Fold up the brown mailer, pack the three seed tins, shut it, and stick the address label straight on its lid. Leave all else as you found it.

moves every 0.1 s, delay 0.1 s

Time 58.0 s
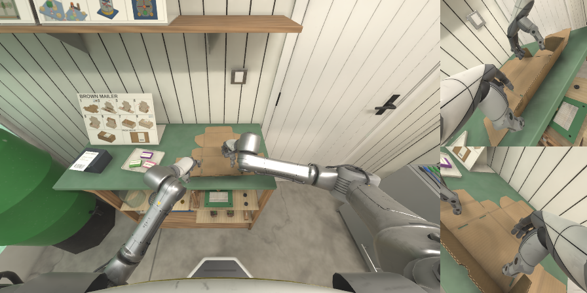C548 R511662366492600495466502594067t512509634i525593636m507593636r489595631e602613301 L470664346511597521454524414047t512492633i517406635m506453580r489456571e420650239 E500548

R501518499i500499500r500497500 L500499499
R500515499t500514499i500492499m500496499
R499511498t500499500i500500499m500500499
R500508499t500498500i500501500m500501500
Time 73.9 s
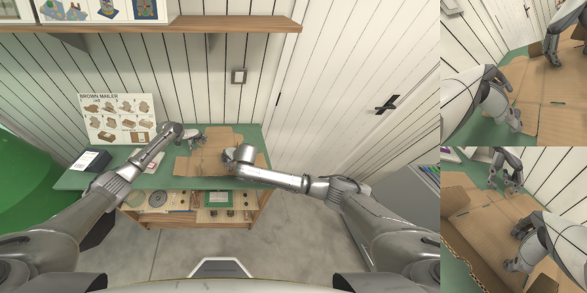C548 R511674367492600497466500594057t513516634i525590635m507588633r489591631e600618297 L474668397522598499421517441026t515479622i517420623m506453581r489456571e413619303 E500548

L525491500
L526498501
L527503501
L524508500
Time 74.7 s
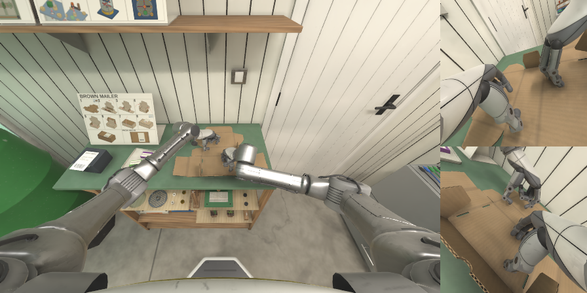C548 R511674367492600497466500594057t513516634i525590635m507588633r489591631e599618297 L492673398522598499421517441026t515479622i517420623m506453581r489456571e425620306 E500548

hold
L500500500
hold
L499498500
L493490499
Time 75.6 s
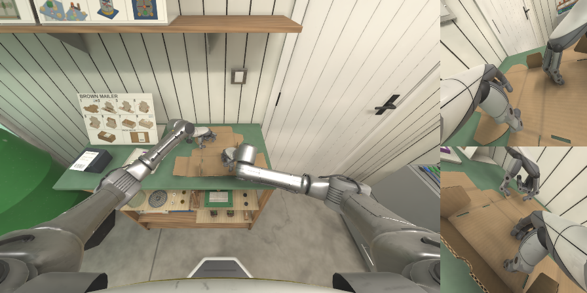C548 R511674367492600497466500594057t513516634i525590635m507588633r489591631e599618297 L481665398522598500421518441026t515479622i517420623m506453581r489456571e416619304 E500548

L451498500
L454508499
L462514499
L479518500
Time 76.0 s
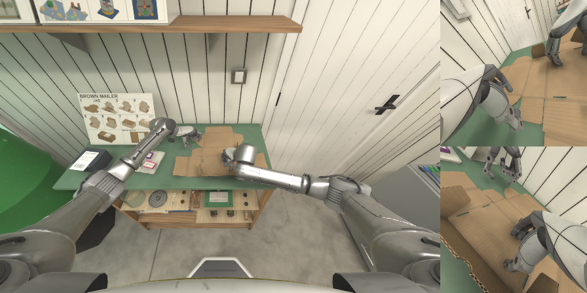C548 R511674367492600497466500594057t513516634i525590635m507588633r489591631e600618297 L462667398522597499421518441026t515479622i517420623m506453581r489456571e407617301 E500548

L495520500
L503519500
L504516499
L505510499
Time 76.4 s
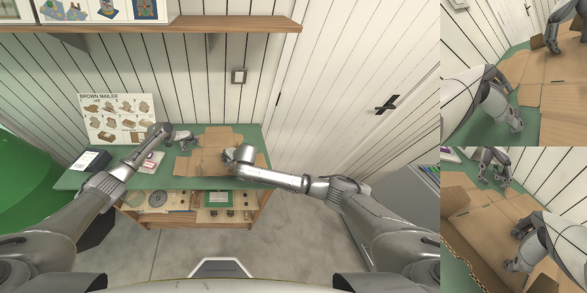C548 R511674367492600497466500594057t513516634i525590635m507588633r489591631e600618297 L461675398523597499421518441026t515479622i517420623m506453581r489456571e409618301 E500548

L506506500
L507502500
L508501500
L509501500t500500501
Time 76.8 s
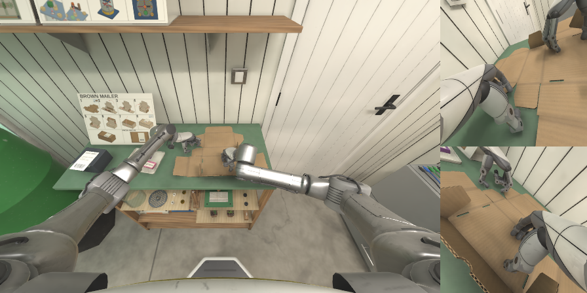C548 R511674367492600497466500594057t513516634i525590635m507588633r489591631e600618298 L463677398522597499421517441027t515479622i517420623m506453581r489456571e411619302 E500548

L508500500500499500500
L505499499
L503498499
L503497499
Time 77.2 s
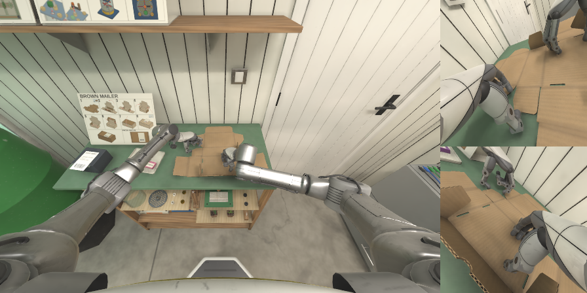C548 R511674367492600497466500594057t513516634i525590635m507588633r489591631e600618297 L465676398522598499421517441028t514481623i517420623m506453581r489456571e412619302 E500548

L503495499
L503492499t501497500
L503489499
L504488499t501495499
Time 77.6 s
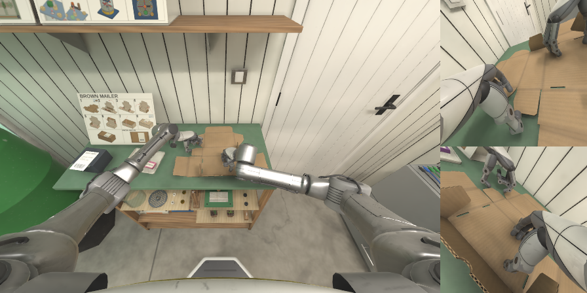C548 R511674367492600497466500594057t513516634i525590635m507588633r489591631e600618297 L466673398522598499421517441030t514482623i517420623m506453581r489456571e411619301 E500548

L505488500
L507488500t501494499
L508488500t501494499
L509489500t501493499
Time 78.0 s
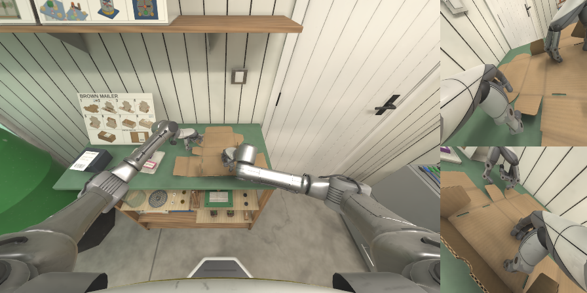C548 R512674367492600497466500594057t513516634i525590635m507588633r489591631e600618298 L467669398522598499421517441029t514482623i517420623m506453581r489456571e410618302 E500548

L509490500
L502489500t501493499
L493490500t501493499
L484501499t500499500
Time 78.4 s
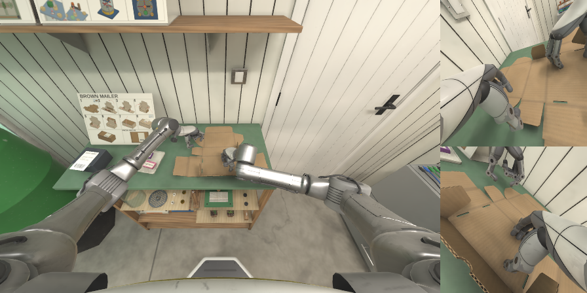C548 R511674367492600497466500594057t513516634i525590635m507588633r489591631e599618297 L467664398522598499421517441023t515475622i517420623m506453581r489456571e409617302 E500548

L479514498t499503500
L484524499
L493528499t500503500
L508518498
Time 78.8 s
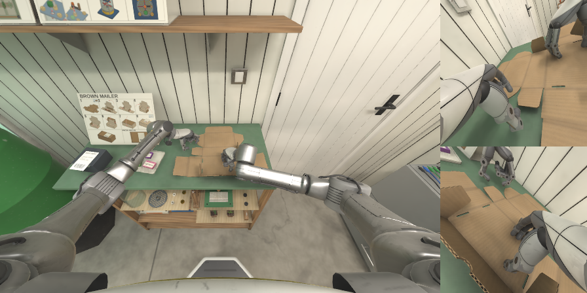C548 R511674367492600497466500594057t513516634i525590635m507588633r489591631e600618297 L461673398523597499422518440026t515478622i517420623m506453581r489456571e409618301 E500548

L520505498
L525494499
L524488500
L522484500
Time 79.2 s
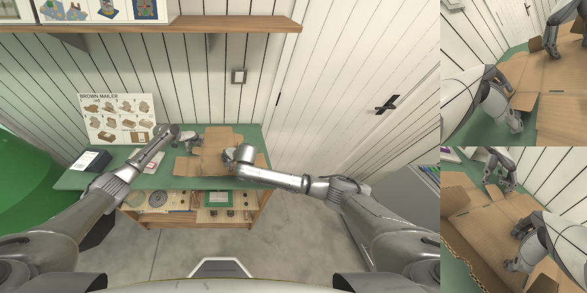C548 R511674367492600497466500594057t513516634i525590635m507588633r489591631e600618297 L470673397522597499422517440028t515480622i517420623m506453581r489456571e412620302 E500548

L521482500
L523485500t500498501
L526490501
L527497501
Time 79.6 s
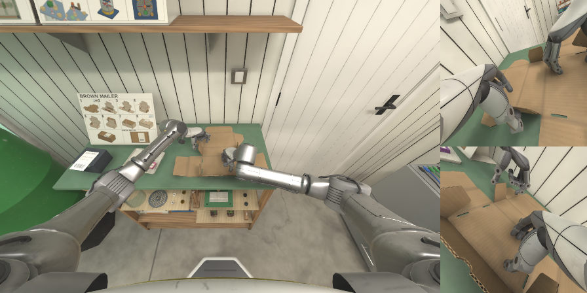C548 R511674367492600497466500594057t513516634i525590635m507588633r489591631e600618297 L480666397522598499422517440028t515480623i517420623m506453581r489456571e416619303 E500548

L527503500
L523509500
L519511500t500498499
L511508500
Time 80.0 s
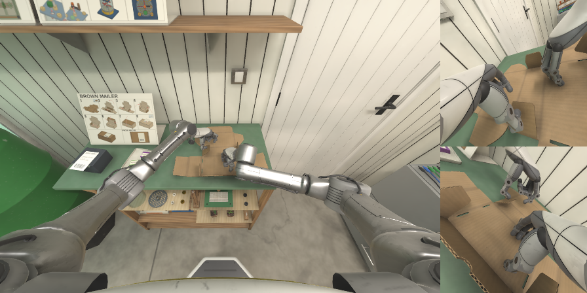C548 R511674367492600497466500594057t513516634i525590635m507588633r489591631e599618297 L490670398522597499421517441027t515479623i517420623m506453581r489456571e423620305 E500548

hold
hold
hold
hold
hold
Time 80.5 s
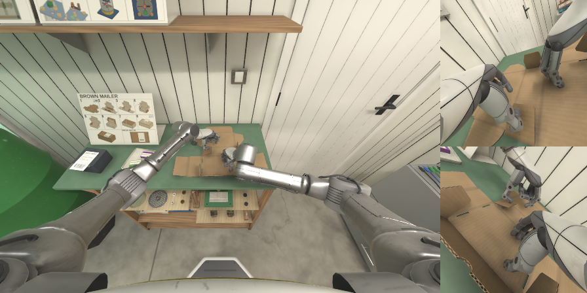C548 R511674367492600497466500594057t513516634i525590635m507588633r489591631e599618297 L491670398522597499422517440026t515478622i517420623m506453581r489456571e424620305 E500548

L499500499
hold
Lt500501500
L500500500
hold
L501501500
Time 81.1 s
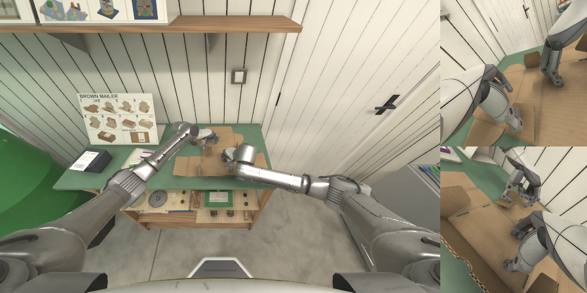C548 R511674367492600497466500594057t513516634i525590635m507588633r489591631e599618297 L490670398522598499422517440026t515479622i517420623m506453581r489456571e424620305 E500548

L504506500t500501501
L507510500
L505507499
L502502499
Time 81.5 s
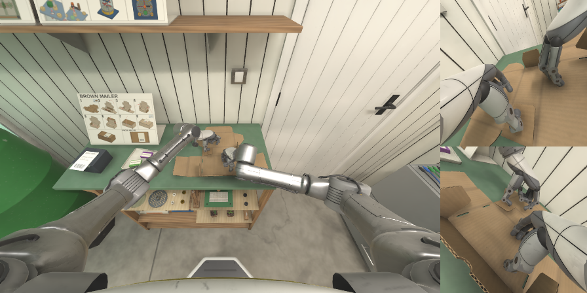C548 R511674367492600497466500594057t513516634i525590635m507588633r489591631e599618297 L492673398522597499422517441027t515480623i517420623m506453581r489456571e426621305 E500548

hold
hold
L497495499501505502500
L493490497501510504500
L491488496501513505500
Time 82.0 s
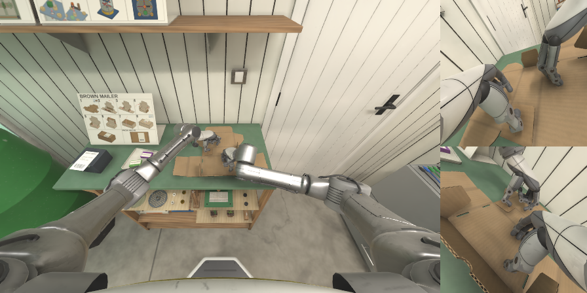C548 R511674367492600497466500594057t513516634i525590635m507588633r489591631e599618297 L491672397520598499418516445027t515479623i517420623m506453581r489456571e424619307 E500548

L489488496501514506500
L486490496501515506500t500500499
L485492496501516506500
L484495497501515506500
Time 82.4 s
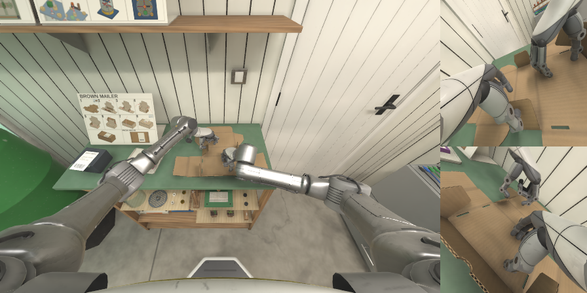C548 R511674367492600497466500594057t513516634i525590635m507588633r489591631e599618297 L485668396511599498407509464027t515479622i517420623m506453581r489456571e421613311 E500548

L485497498501514505500
L484499499501512504500
L485500501501511504500
L487500501501510503500
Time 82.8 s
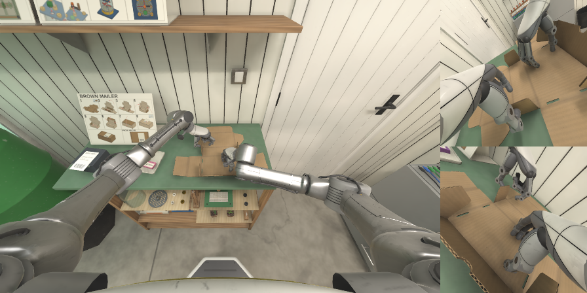C548 R511674367492600497466500594057t513516634i525590635m507588633r489591631e600618297 L478667395503600499401503484027t515479622i517420623m506453581r489456571e420608314 E500548

L490500501501508503500
L494500500
hold
hold
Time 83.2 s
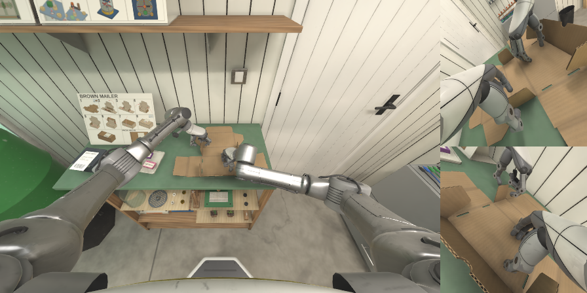C548 R511674367492600497466500594057t513516634i525590635m507588633r489591631e600618297 L474667396500600500400500493027t515479622i517420623m506453581r489456571e420606315 E500548

hold
Lt500497500i500503500
Lt501496501i501504501
Lt501496501i501504501
Lt501496500i501505500
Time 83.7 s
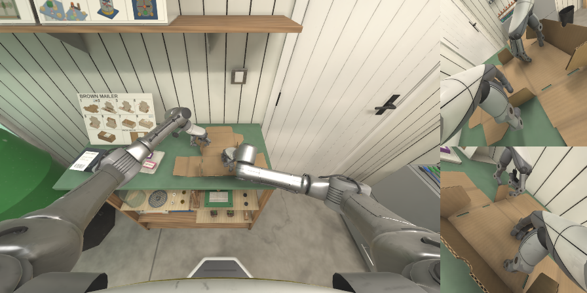C548 R511674367492600497466500594057t513516634i525590635m507588633r489591631e600618297 L474667396500600500400500493021t515476622i517423624m506453581r489456571e421606315 E500548

Lt501495500i500506500
Lt501495500i500505500
Lt501495500i501505500
Lt501495500i501506500
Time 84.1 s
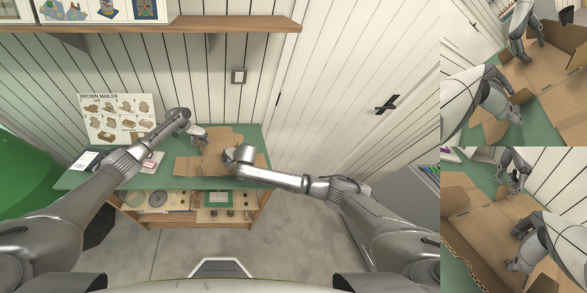C548 R511674367492600497466500594057t513516634i525590635m507588633r489591631e600618297 L474667396500600500400500493012t516470622i518430624m506453581r489456571e421606315 E500548

Lt501495500
Lt501495500i500505500
Lt501495500i500506500
Lt501495500
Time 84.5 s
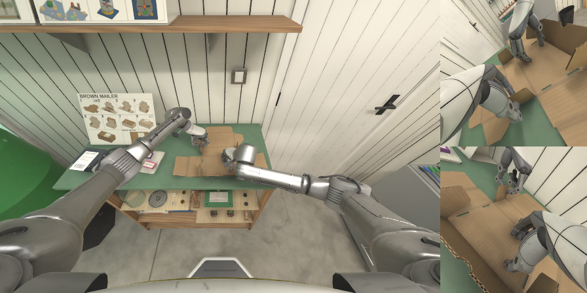C548 R511674367492600497466500594057t513516634i525590635m507588633r489591631e600618297 L474667396500600500400500493003t517463622i519436624m507453581r489456571e421606315 E500548

Lt501495500i501506499
Lt501495500i501506499
Lt501495500i501505500
Lt500499500i500501500
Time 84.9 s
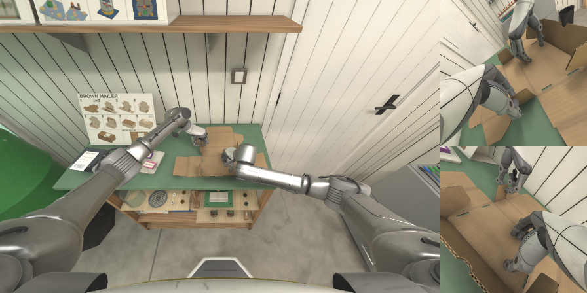C548 R511674367492600497466500594057t513516634i525590635m507588633r489591631e600618297 L474667396500600500400500493000t518458623i520442625m507453581r489456571e421606315 E500548

Lt500496498i500504497m500500499r500500499
Lt501492496i502509494m500500496r500500497
Lt501489495i502511494
Lt501489496m500500496r500500497
L500497496503500500500t501489496m500500497r500500497
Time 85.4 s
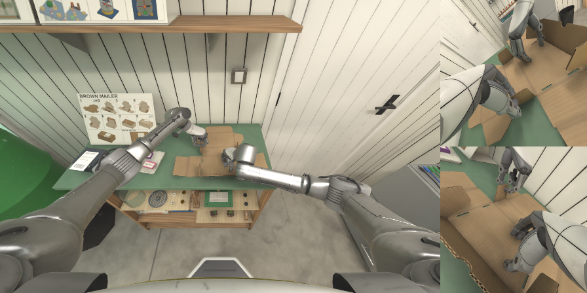C548 R511674366492600497466500594057t513516634i525590635m507588633r489591631e600618297 L474668395500600500400500493000t518457622i520443623m507453576r489456568e421606315 E500548

L500494491508500501500t501489496m500500497r500500497e480509488
L500492485512500501500t501490495m500500497r500499497
L500492481514500501500t501490496m500500497r500499497
L501493479515500501500t501490496m500500497r500499497
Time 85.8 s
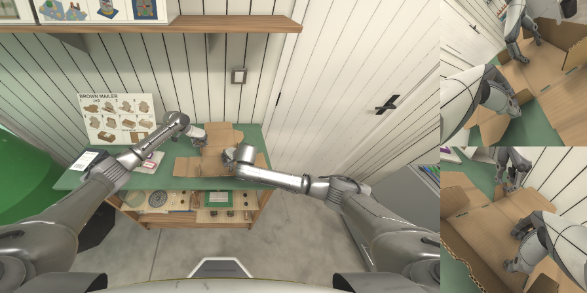C548 R511674366492600496466501594057t513515634i525590635m508587633r489591631e600618297 L474665391498599516400500493000t519457622i519442624m507453572r489455564e409612306 E500548

L502494478516501501500t501489496i502511494m500500497r500499497
L502496477516501501500t501489495i503512493m500499497
L503499477515500501500t501488495r500499498
L503504477515500501500t501488495m500499498r500499499
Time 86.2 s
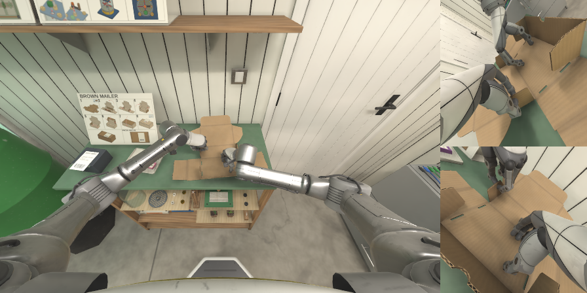C548 R511674366492600496465501594059t512512634i525590635m508586633r489591631e600618298 L474663383497592540400500493000t518457623i526443624m507452569r489454561e400621293 E500548

L503508478515501501500
L502511480513501501500
L502514484511500501500
L502515487510500501500
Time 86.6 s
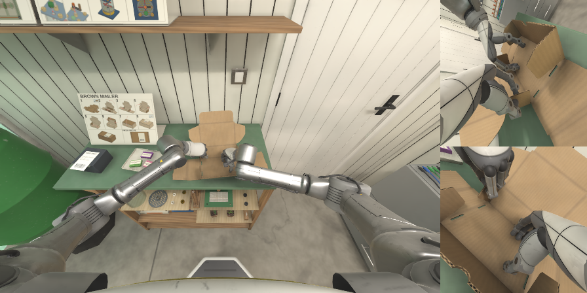C548 R511674367492600496465501594059t512513634i525590635m508587633r489591631e600618298 L475665377496581558400501492000t518458622i528444623m507452567r489454560e398629280 E500548

L501515490509501501500
L501513493506501502500
L501510497t504486495i495511493
Lt505486495i495512493
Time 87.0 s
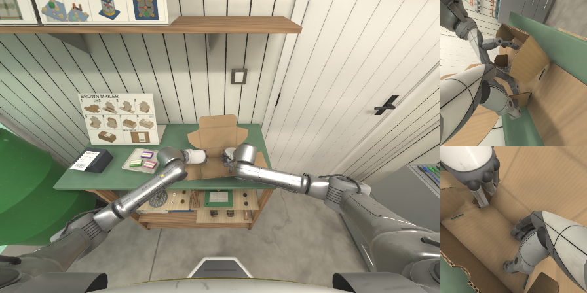C548 R511674367492600496465501594059t512513634i525590635m508587633r489591631e600618299 L475667374496575566400500493000t518459622i528444623m507452567r489454560e399634274 E500548

Lt505486495
Lt505486495i497511494
L500503502500500500500t505486495i501507497
Lt505486495
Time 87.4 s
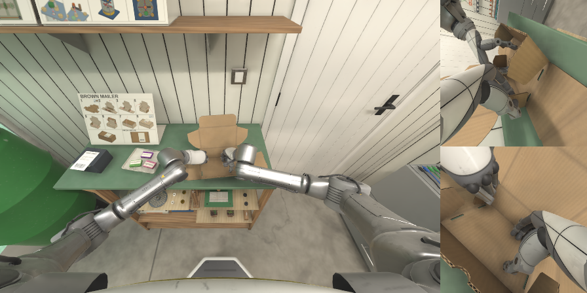C548 R511674367492600496466501594059t512513634i525590635m508586633r489591631e599618299 L475668374496576565400500493000t518458622i520444622m507452567r489454560e399634274 E500548

Lt505486495
R503509498t500498500 L500504501t505486495
R503501498i499501500m499505502e502497502 Lt505486495
R503490498 Lt505486494
R502482499m499504502 Lt505486494
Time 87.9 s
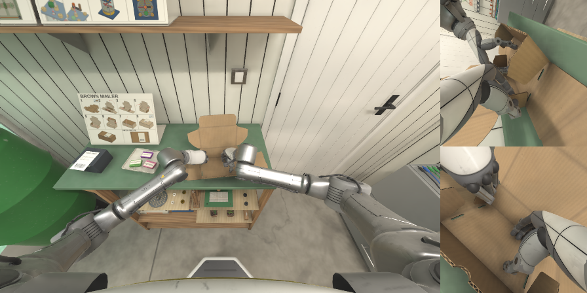C548 R512673366492600496466501594062t512512634i525591635m507590635r489591631e601616299 L475668373496576565400500493000t518458622i520444622m507452567r489454560e399634273 E500548

R500480499m500501500 Lt505487494
R499486499 Lt505487495
Lt505487495
Lt505486494
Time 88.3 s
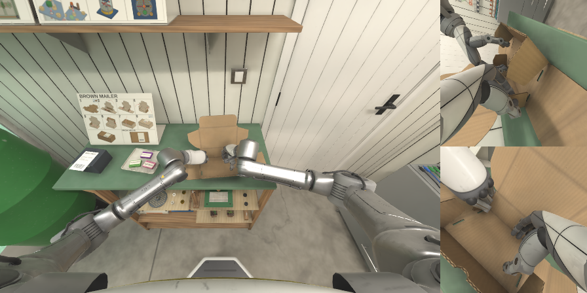C548 R512667366492600496466501594064t512511634i524591635m507592635r489591631e602614299 L475668373496576565400500493000t518458622i520444623m507452567r489454560e398634272 E500548

Lt505486494
Lt505486494
R500499499 Lt505487494
R500494499500499500500t501503500i500496500m500497500r500497500 Lt505486494
R500483498500498500500t501507500i500493500m500493500r500493500 Lt505486494
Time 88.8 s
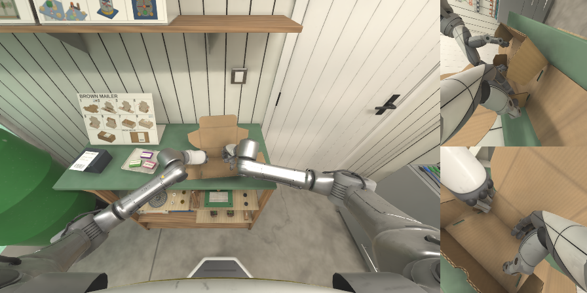C548 R511667365492600495466502594064t512511634i524591635m507591635r489591631e602614300 L475668373496576565400500493000t518457622i520444623m507452567r489454560e398634272 E500548

R501472497500496499500t502510500i500490500m500491500r500491500 Lt505486494
R501463496499492498500t502510500i500490500m500490500r500490500 Lt505486494i501508497
R502464496498489496500t502510500i500490500m500490500r500490500e509467519 Lt505486494
R506477497496486493500t501509500i500490500m500489500r500489500 Lt505486494
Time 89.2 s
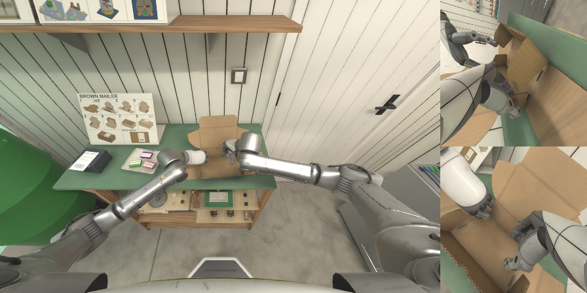C548 R512654364495600494458503591041t514522634i524579635m507580635r489580631e606604305 L475668373496576565400500493000t518457622i520444623m507452567r489454560e398634272 E500548

R508489497495485491500t501509500i500489500m500489500r500489500 Lt505486494
R508495497494485491500t501509500i500496500m500495500r500495500 Lt505486494
R508497498494484491500t500503500i500496500m500495500r500496500 Lt505486494
R508498497495484491500t500503500 Lt505486494
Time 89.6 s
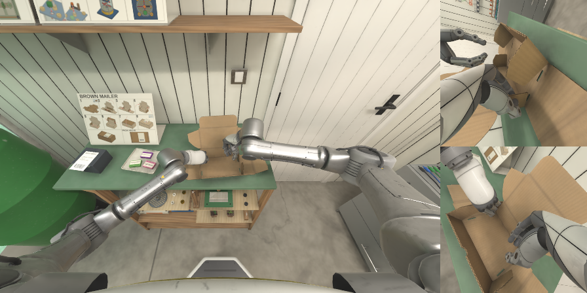C548 R516649363510599488440516578019t516533634i524569635m507569635r489569631e606592312 L475668373496576565400500493000t518457622i520444623m507452567r489454560e398634272 E500548

R508498497495485491500t500503499m500498499 Lt505486494
R509498497495485491500t501515495i499492497m500496498 Lt505486494
R508498497495485491500t500501500i500499500m500499500 Lt505486494
R508498496495485490500t500505499i500497499m500498500 Lt505486494
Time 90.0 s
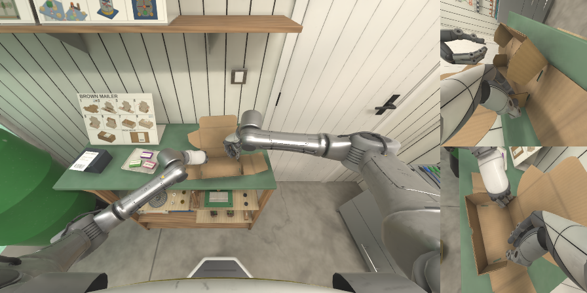C548 R520649362527595485426530560005t517542632i524562634m507564634r489567631e605584316 L475668373496576565400500493000t518457622i520443623m507452567r489454560e398634272 E500548

R508498496495485490500t500511496i500493498m500496499 Lt505486494
R508498496495485491500t499495502i501502501m500501501 Lt505486494
R508499496495485491500m500503501 Lt505486494
R508498496495485491500t498490503 Lt505486494
